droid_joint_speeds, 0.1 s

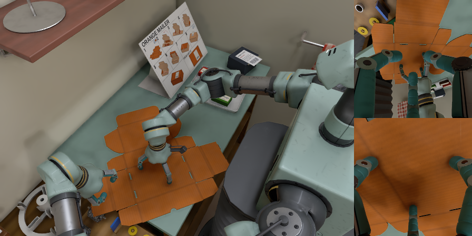R joints 69 8 -89 86 -144 105 134, 465 33 16, 0 0 -100, -3 100 0, 127, tips 0 -70 147, 62 36 146, -63 37 146. L joints 71 49 -65 91 -118 104 6, 529 240 160, 0 -37 -93, 100 0 0, 42, tips 0 30 146, 25 -14 146, -25 -14 146. Torso joints 406. Base. Camera 137 451 933, 33 -55 -76, -86 -51 -1

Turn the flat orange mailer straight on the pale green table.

[0.07, 0.05, -0.09, 0.02, 0.11, -0.11, -0.49, 0.13, 0.000, 0.000, 0.000, 0.000, 0.000, 0.000, 0.000, 0.000, 0.000, 0.00, 0.00, 0.00, 0.00, 0.00, 0.00, 0.00, 0.70, 0.000, 0.000, 0.000, 0.000, 0.000, 0.000, 0.000, 0.000, 0.000, 0.001, 0.000, 0.000, 0.00]
